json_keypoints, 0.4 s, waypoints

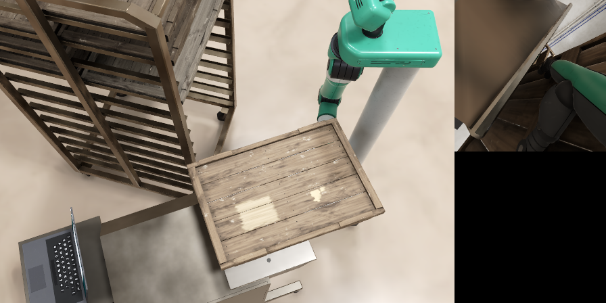R 333 403 1098, 95 12 28, -12 99 -3, 119, tips 21 -45 130, 30 160 130, 7 161 131. Camera 434 1003 2758, 5 -43 -90, -100 -4 -4
{"arm": {"points": [219.4, 388.3, 1064.3, 341.8, 334.1, 1100.4, 325.2, 472.0, 1096.5], "thumb": [21.3, -44.7, 129.7], "index": [30.0, 159.8, 130.4], "middle": [6.6, 160.5, 131.1]}}

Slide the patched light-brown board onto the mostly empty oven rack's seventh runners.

{"arm": {"points": [220.5, 418.0, 1079.0, 327.8, 336.8, 1112.0, 343.8, 474.4, 1107.6], "thumb": [13.4, -42.2, 130.4], "index": [30.0, 159.4, 130.5], "middle": [-0.5, 157.5, 133.0]}}
